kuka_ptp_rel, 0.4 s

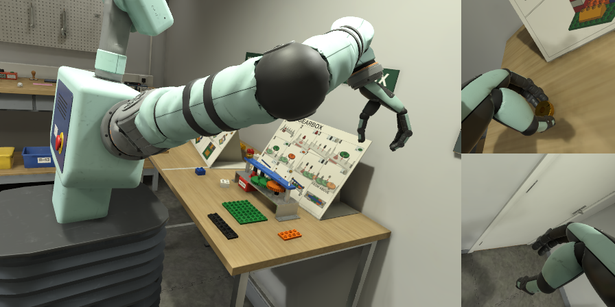R joints 137 100 -106 106 -145 124 -141, 449 -458 343, 0 0 -100, 51 -86 0, 46, tips 13 10 105, 20 68 106, 5 69 106. L joints 31 69 -4 50 90 -65 4, 518 673 30, 0 0 -100, -96 -27 0, 21, tips 13 -22 104, 21 -54 106, 5 -56 105. Torso joints 232. Base. Camera -141 -779 466, 56 77 -30, 82 -55 13

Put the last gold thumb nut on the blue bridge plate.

R: PTP_REL {A1 -0.01, A2 -0.05, A3 0.00, A4 -0.02, A5 0.01, A6 -0.01, A7 0.02}
R: GRIP(46.0)
L: PTP_REL {A1 0.70, A2 3.30, A3 0.64, A4 2.92, A5 2.06, A6 -4.66, A7 3.95}
L: GRIP(6.2)
L: SET_thumb({thumb_x -0.1, thumb_y 1.3, thumb_z 0.0})
